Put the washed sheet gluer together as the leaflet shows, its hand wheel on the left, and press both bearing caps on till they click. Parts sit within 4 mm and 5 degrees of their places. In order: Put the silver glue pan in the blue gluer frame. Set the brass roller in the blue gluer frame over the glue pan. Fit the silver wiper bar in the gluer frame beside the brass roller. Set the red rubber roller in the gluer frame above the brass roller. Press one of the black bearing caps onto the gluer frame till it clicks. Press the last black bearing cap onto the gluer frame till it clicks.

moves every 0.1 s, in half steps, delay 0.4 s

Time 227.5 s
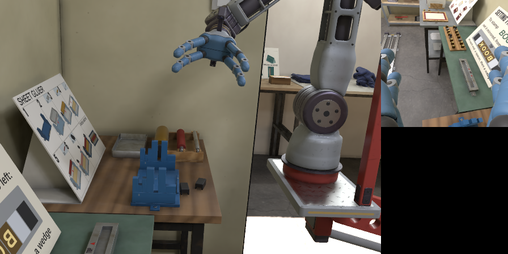C515 R513525464483536408402486512126t518426647i518574647m482574647r482426647e603451521

hold
R498498508506502501500t500504500i500496500m500496500r500504500
R495494519514504503500t500505500i500495500m500495500r500505500
R491488537525506506500
R486484550537508507500t500504500i500496500m500496500r500504500
R484480560545510509500t500504501i500493502m500493502r500507502
R483480564549510510500t500517503i500473504m500473504r500527504
R482480566549510510500t500500499i500500499m500500499r500500499
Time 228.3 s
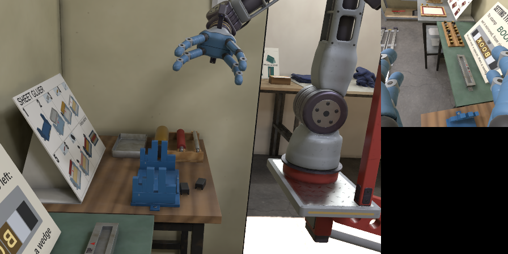C515 R512524466482540410402485513125t518430647i518570647m482570647r482430647e605451521

R482482566549512510500t500508501i500487501m500487501r500513501
R483482564547512509500t500492498i500514497m500514497r500486497
R484482560545510509500t500495499
R486484552541508508500
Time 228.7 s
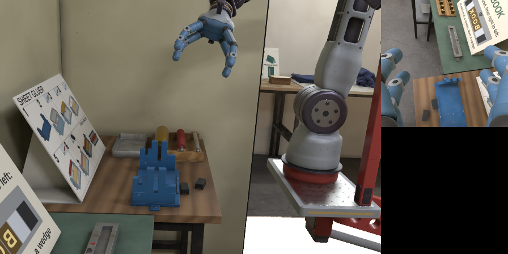C515 R509521480472567431404474513098t518441649i518555650m482555650r482445650e616452521

R488488542534508506500
R491492531525506506500
R493496519518504504500
R498498510
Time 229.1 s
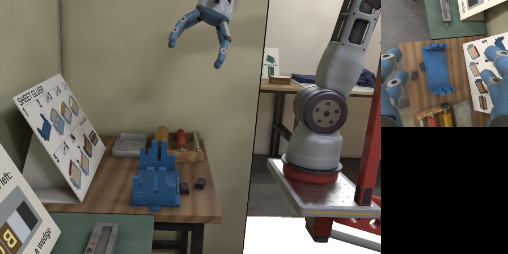C515 R505517494463583459407464510113t518435647i518564648m482564648r482436648e622454521

hold
R500498502502500500500
hold
hold
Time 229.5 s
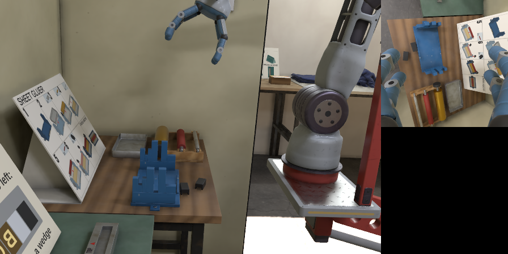C515 R503516500459587474409459507117t518434647i518566647m482566647r482434647e623454523

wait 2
R500502502 B500499501
R499502504500502500500 B500498503
R499500506 B500498505
R498498508500502500500 B500497506
R498500510500504500500 B500497507
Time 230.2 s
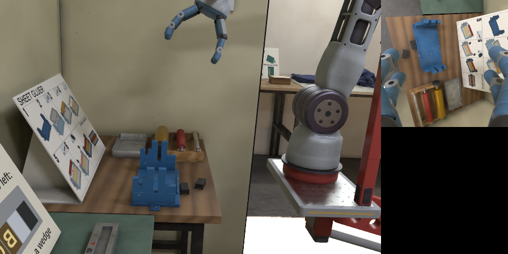C515 R503516501459588475409459507117t518434647i518566647m482566647r482434647e623454523

R499500512 B500496508
R497500512500504500500 B500495510
R496500516500504500500 B500494511
R496500516500506500500 B500493513
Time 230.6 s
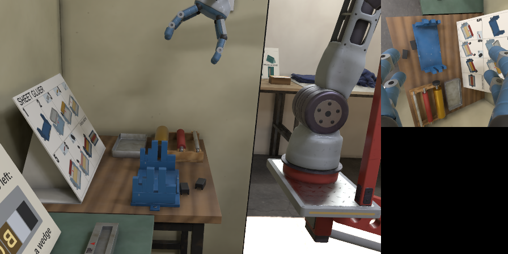C515 R503516501459588475409459507117t518434647i518566647m482566647r482434647e623454523

R496500518500506500500 B499493514
R495500519500506500500 B499492515
R495500521500506500500 B500492516
R493500523500508500500 B500491517
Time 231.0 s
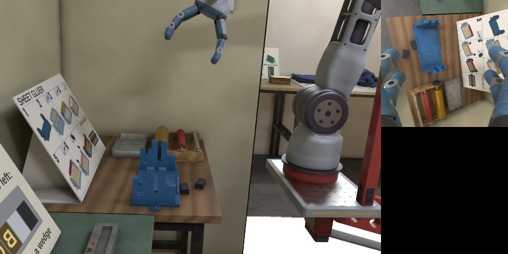C515 R503516501459588475409459507117t518434647i518566647m482566647r482434647e623454523

R493500523500508500500 B499491518
R492500525500508500500 B499490519
R492500525500508500500 B499490521
R492500527500508500500 B498489521
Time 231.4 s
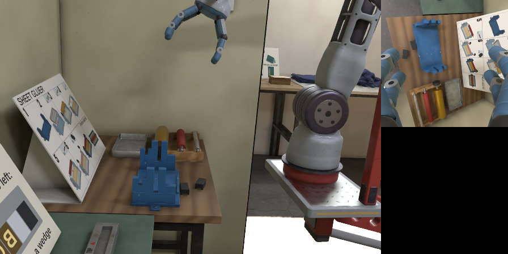C515 R503516501459588475409459507117t518434647i518566647m482566647r482434647e623454523

R492500527500508500500 B498489522
R489500528500510500500 B499488522
R489502528502510500500 B498488523
R488500532502510500500 B497488524
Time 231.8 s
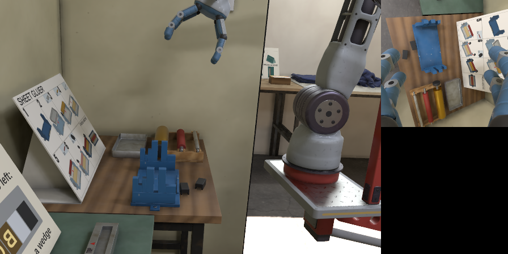C515 R503516501459588475409459507117t518434647i518566647m482566647r482434647e623454523

R489500530500510500500 B497488525
R487502530500510500500 B497487525
R488498532500510500500 B497487524
R486500532500510500500 B497487525
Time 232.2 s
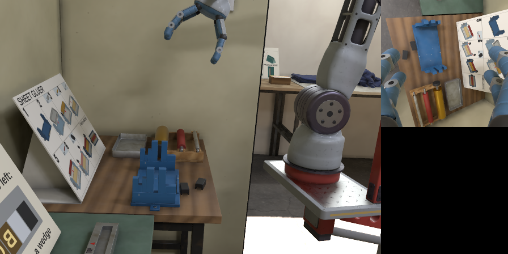C515 R503516501459588475409459507117t518434647i518566647m482566647r482434647e623453523

R486500532500510500500 B496487525
R484500531502510500500 B496487525
R484500531502510500500 B496487525
R482502531500510500500 B496488526
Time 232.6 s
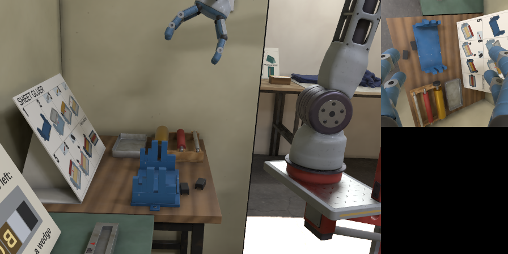C515 R503516501459588475409459507117t518434647i518566647m482566647r482434647e623453523

R484498531500510500500 B495488525
R482500531500510500500 B495488525
R484500531500510500500 B495488524
R483502529500510500500 B495489524
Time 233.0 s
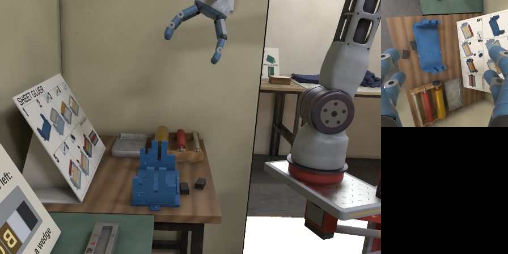C515 R503516501459588475409459507117t518434647i518566647m482566647r482434647e623453524

R485498529500510500500 B495489523
R483500529500510500500 B495489523
R483500529502508500500 B495489522
R483500527502508500500 B495490521
